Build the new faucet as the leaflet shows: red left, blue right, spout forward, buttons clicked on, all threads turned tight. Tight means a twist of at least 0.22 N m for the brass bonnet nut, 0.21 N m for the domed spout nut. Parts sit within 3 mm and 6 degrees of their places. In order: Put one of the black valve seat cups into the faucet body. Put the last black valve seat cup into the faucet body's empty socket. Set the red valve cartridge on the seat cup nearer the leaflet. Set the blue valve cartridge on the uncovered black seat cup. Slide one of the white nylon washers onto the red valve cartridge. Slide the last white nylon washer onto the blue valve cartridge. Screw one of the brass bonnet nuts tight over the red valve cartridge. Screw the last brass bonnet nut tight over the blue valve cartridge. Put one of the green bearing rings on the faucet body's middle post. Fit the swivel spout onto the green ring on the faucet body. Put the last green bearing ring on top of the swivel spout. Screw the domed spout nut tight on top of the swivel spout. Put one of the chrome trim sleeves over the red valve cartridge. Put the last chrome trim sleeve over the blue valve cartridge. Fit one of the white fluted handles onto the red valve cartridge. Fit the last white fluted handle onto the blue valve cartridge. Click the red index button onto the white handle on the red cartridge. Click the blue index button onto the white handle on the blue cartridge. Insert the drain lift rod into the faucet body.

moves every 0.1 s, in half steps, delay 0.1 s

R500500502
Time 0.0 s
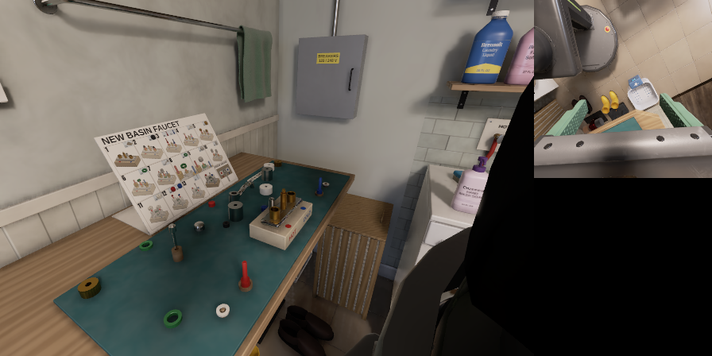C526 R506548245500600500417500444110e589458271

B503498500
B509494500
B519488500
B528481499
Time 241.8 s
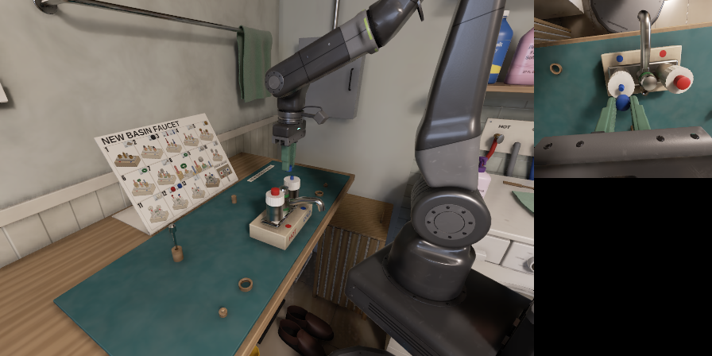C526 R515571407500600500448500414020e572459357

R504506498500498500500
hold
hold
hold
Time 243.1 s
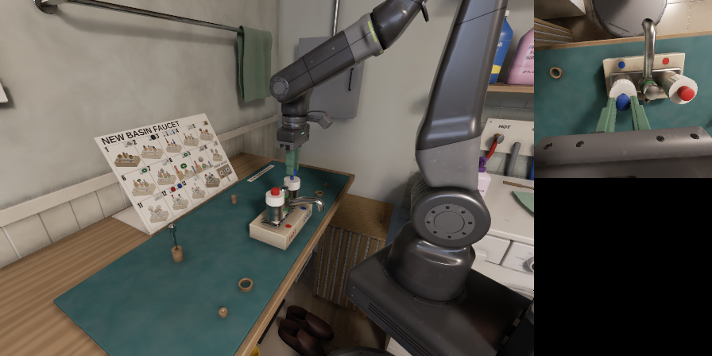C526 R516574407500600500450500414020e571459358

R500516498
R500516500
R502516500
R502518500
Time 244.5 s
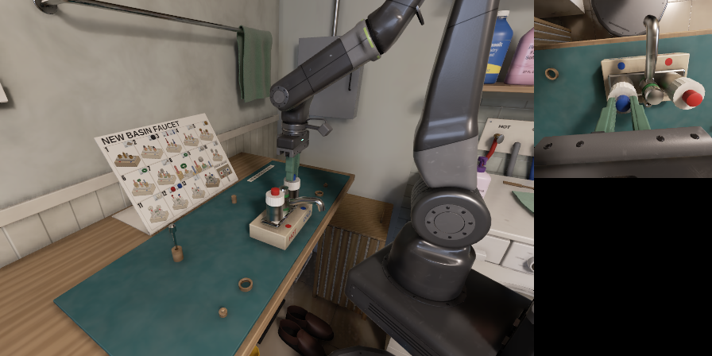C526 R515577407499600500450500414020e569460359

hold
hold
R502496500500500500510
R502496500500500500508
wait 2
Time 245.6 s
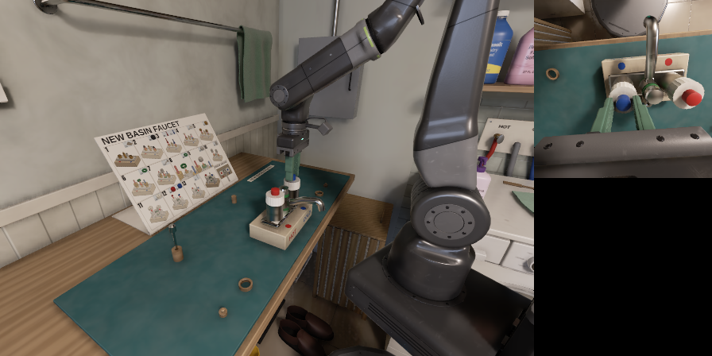C526 R516577407500600500449500414028e569460359

R489456491500500500497
R458462472
R428480455
R411492445
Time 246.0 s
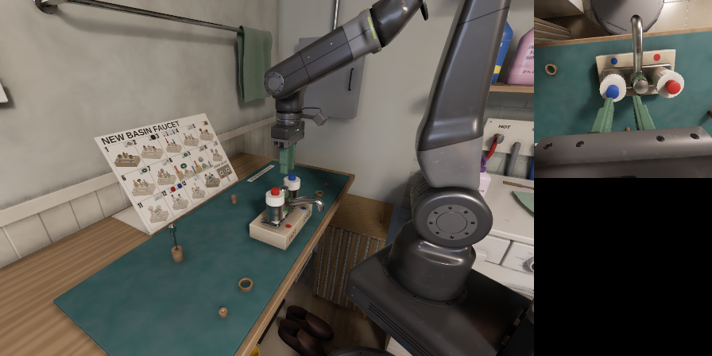C526 R507569402500600500449500414028e569460357

R407498443
R407502441
R409504441
R409506443
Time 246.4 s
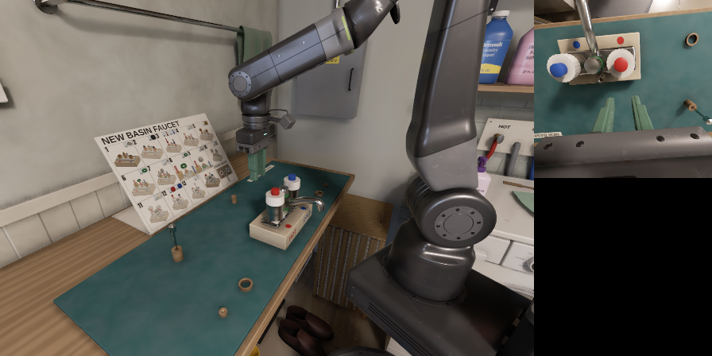C526 R486570389500600500449501414025e558462356

R409506443
R409508443
R409510443
R409514445
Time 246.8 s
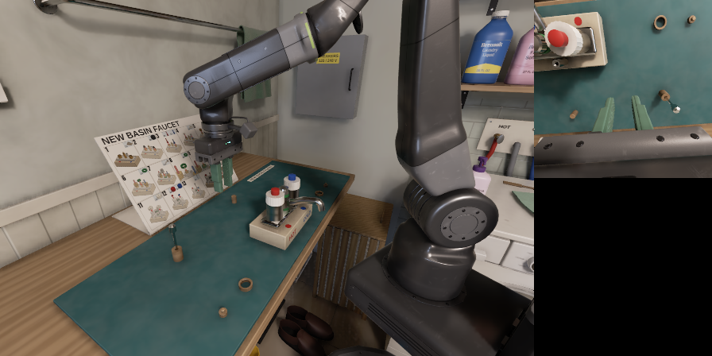C526 R466572376500600500449501414025e543467353

R411516445
R417518448
R424520451
R443522462
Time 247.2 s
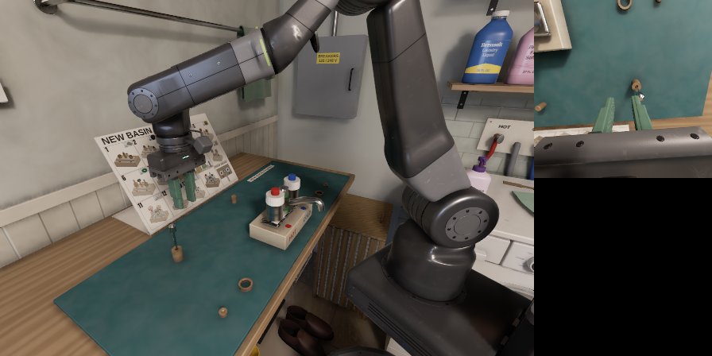C526 R447576365500600500449500414025e528475349

R464522476
R483512490
hold
R502498500
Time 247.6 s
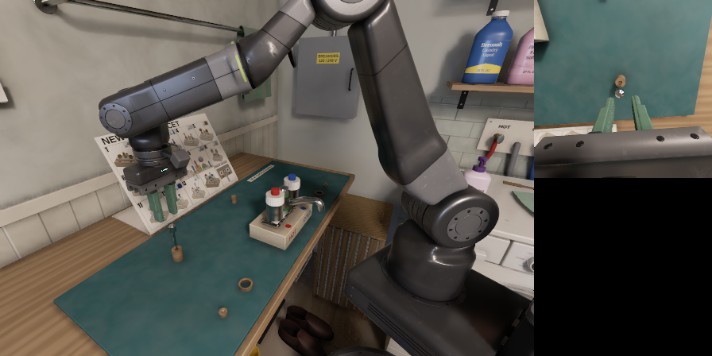C526 R441579361500600500449500414025e523478348

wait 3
R504498500
R506498501
hold
hold
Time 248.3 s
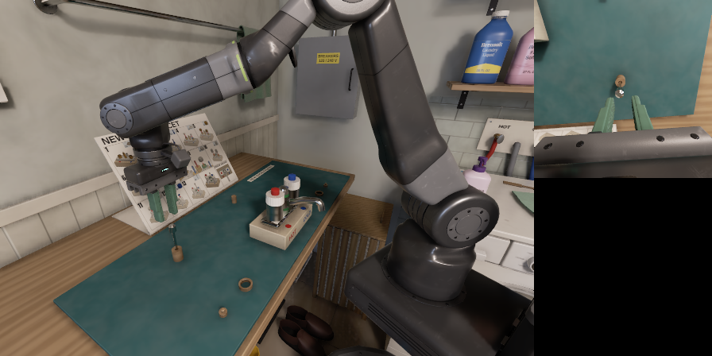C526 R442579361500600500449500414025e523478348

R502498500
hold
R504506502
R508522505
R507536507
R506540505
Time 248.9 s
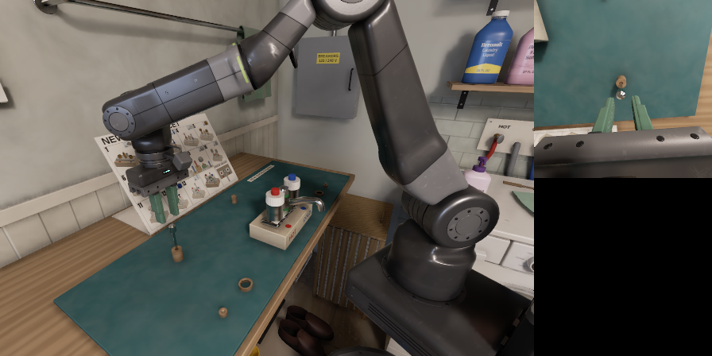C526 R442582362500600500450500414025e522479348

R504536502
R504528500
R502518500
hold
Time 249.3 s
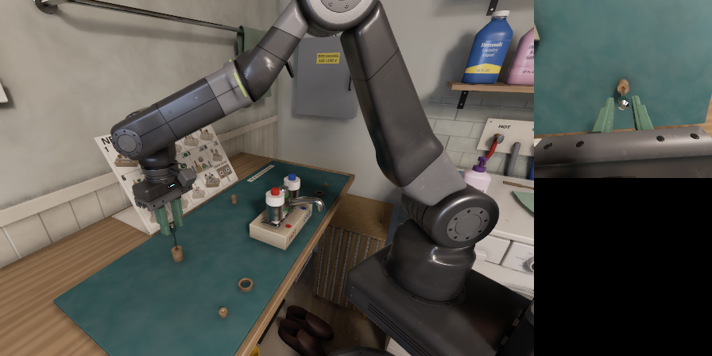C526 R443590362500600500449500414025e519481348

hold
R504498500500500500474
hold
hold
hold
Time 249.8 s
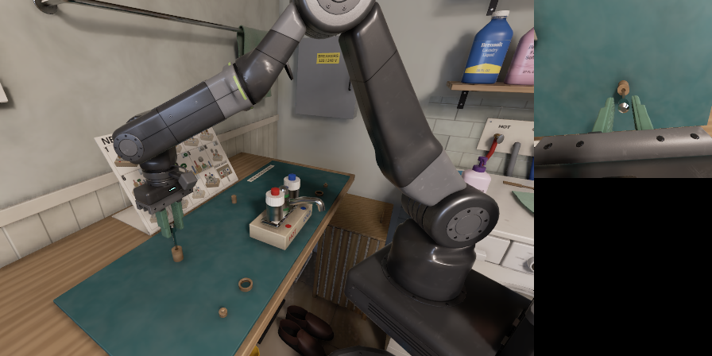C526 R443590363500600500449500414025e519481348

hold
hold
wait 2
R502480500
R502458500
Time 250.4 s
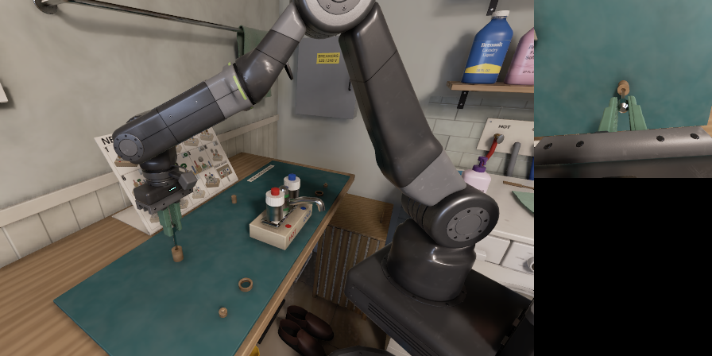C526 R443589363500600500449500414014e520480348

R502446500
R508442503
R531442517
R557442536
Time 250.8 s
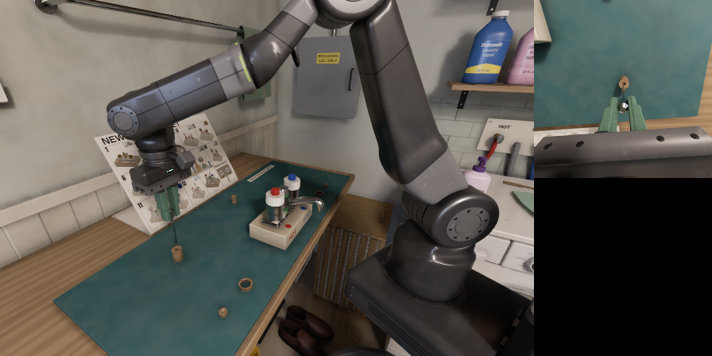C526 R445577364500600500449500414014e527476349

R578454550
R585466554
R589474557
R591478559
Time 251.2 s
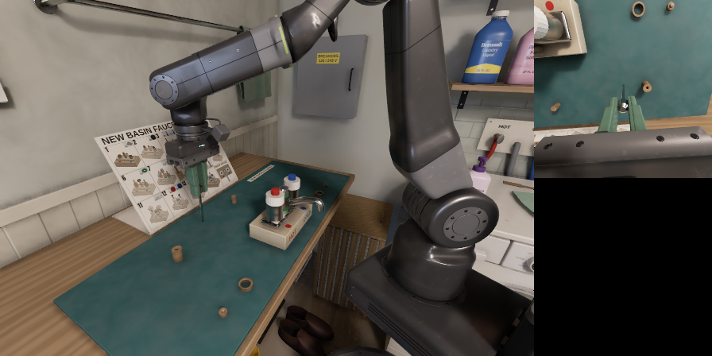C526 R463569376499600500450500414014e542467353

R591484559
R591486559
R591490559
R591492559
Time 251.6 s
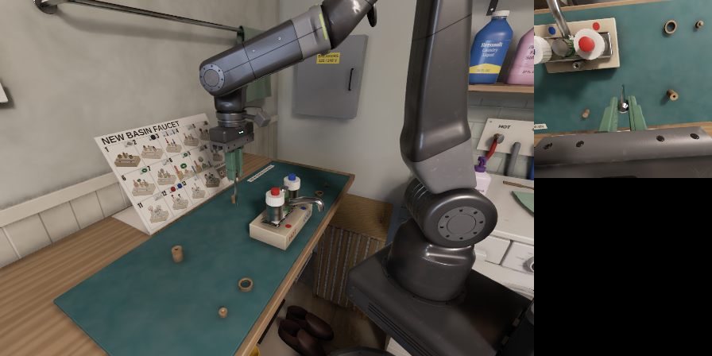C526 R482566389499600500449499414014e557462356

R589496557
R581502552
R559510538
R536516524
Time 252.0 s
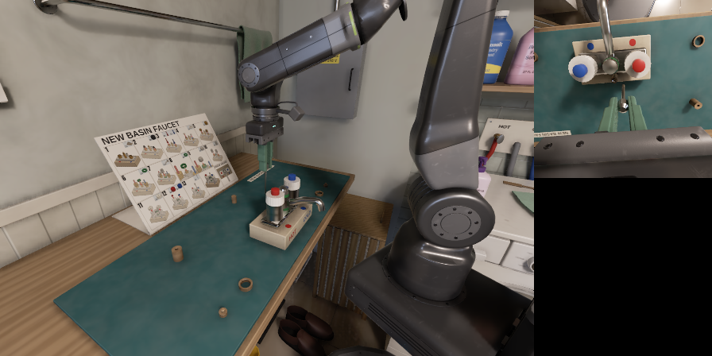C526 R499567399499600500449499414014e566460357

R517512510
R504504502
hold
hold
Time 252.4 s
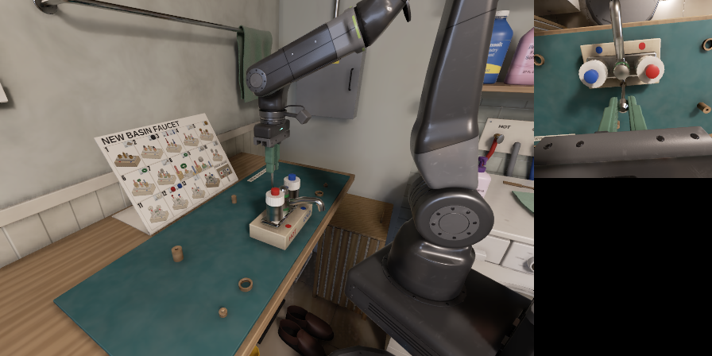C526 R501569401500600500450500414014e566460357

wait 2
R502506500
R502514500
R502520500
R500522500
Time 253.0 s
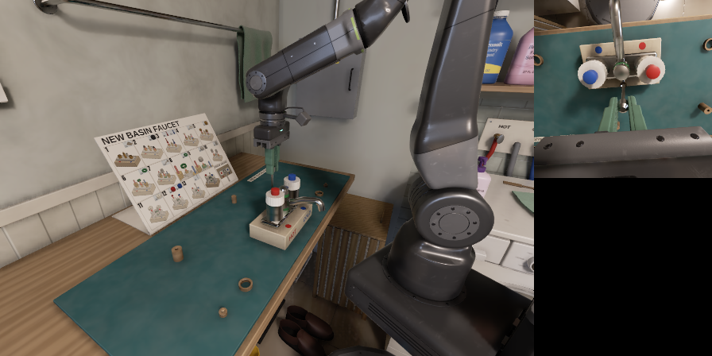C526 R501571401500600500450500414014e564461358

R500528500
R502534500
R502530500
R502522500
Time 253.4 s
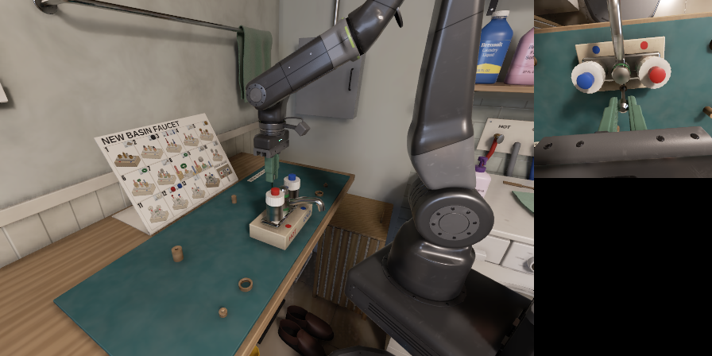C526 R501577401500600500449500414014e560462360

hold
hold
hold
R502500500500500498510
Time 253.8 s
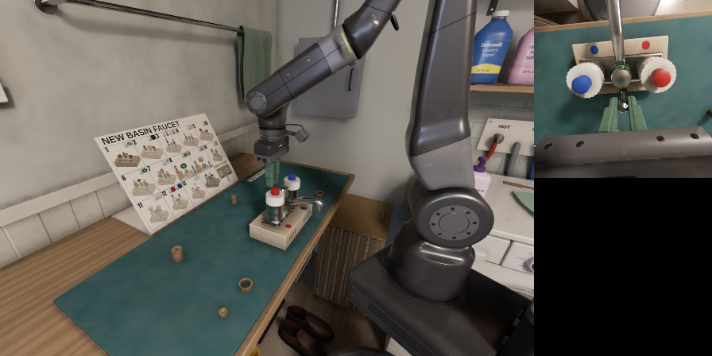C526 R501579401500600500449500414014e560462360

R502500500500500498508
hold
hold
hold
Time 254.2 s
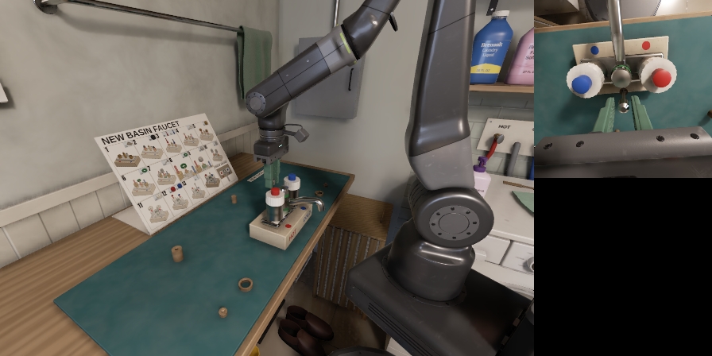C526 R501580401501600500449500414022e559462360

hold
hold
hold
hold
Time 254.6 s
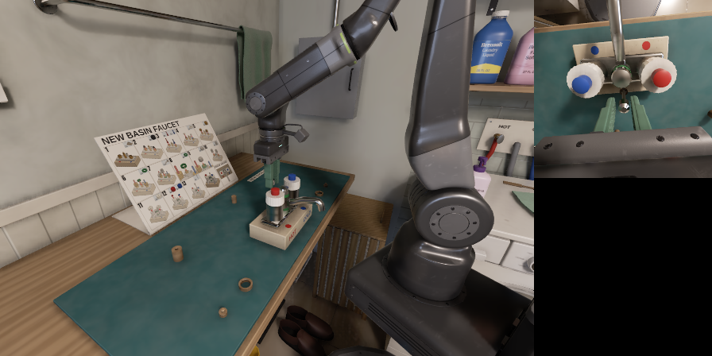C526 R501580401501600500449501414022e559462360

hold
R500476500
R502452498500500500540
R513430491500500502540
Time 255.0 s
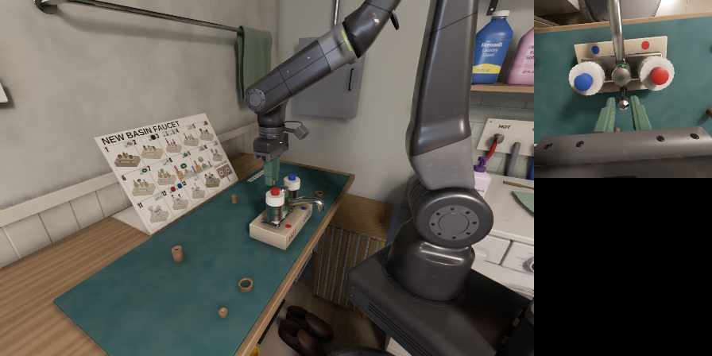C526 R501574401501600500449501414022e562461359

R528420485500500502540
R549422473500500500540
R566434462500500500540
R576452457500500500540
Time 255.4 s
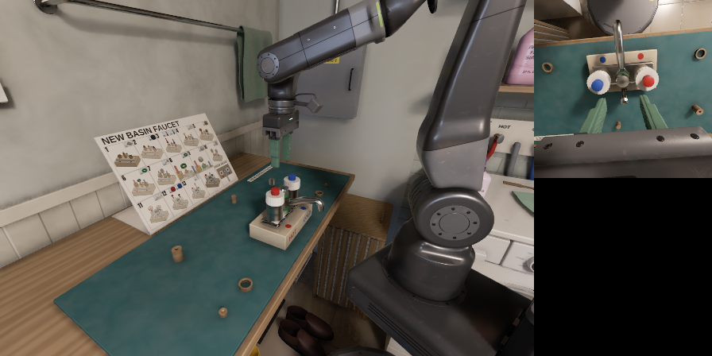C526 R510558395500600500449500414062e581458351

R576470457500500500540
R560490465498500500540
R540504476498500500533
R519506488
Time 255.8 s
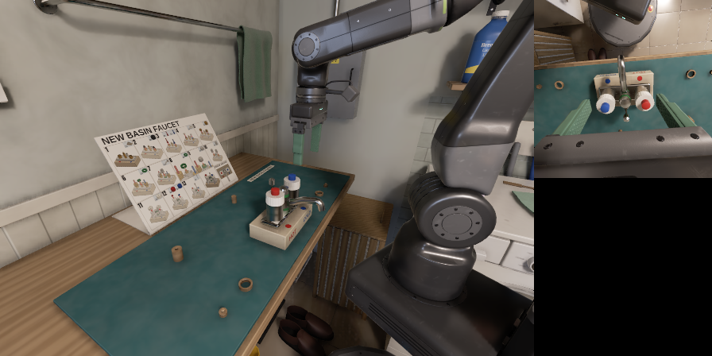C526 R523555388499600500449500414102e595459346

R506502497
hold
hold
hold
hold
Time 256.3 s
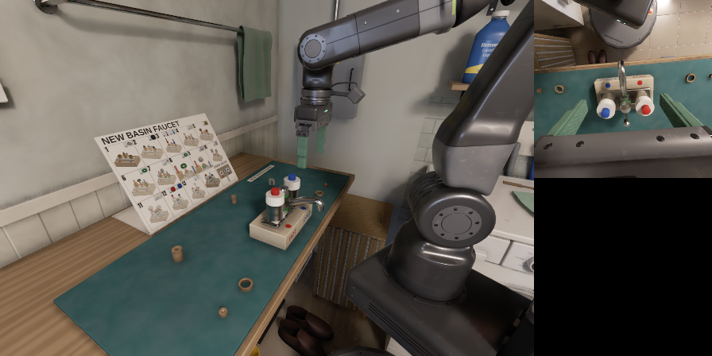C526 R524555387499600500449500414110e598459345

hold
hold
R498500500
hold
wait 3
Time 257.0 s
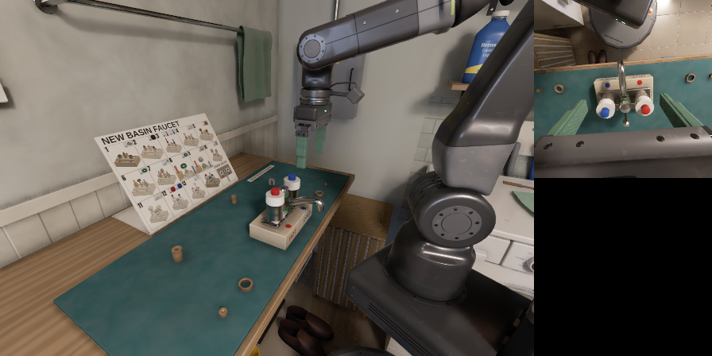C526 R524555387499600500449500414110e598459345

hold
hold
hold
hold
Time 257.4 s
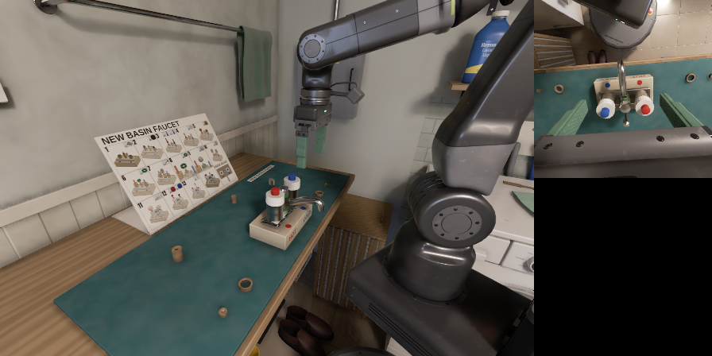C526 R524555387499600500449500414110e598459345

hold
hold
hold
hold
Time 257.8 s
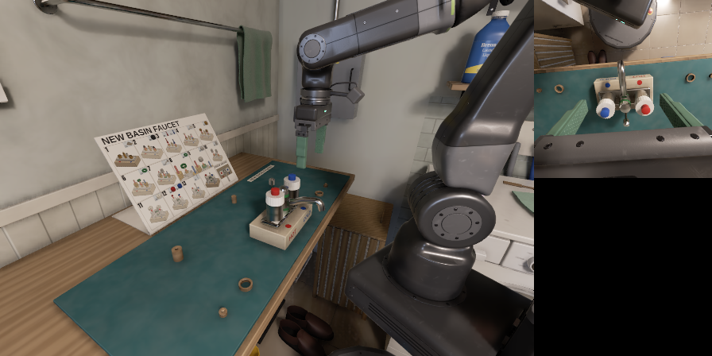C526 R524555387499600500449500414110e598459345

done
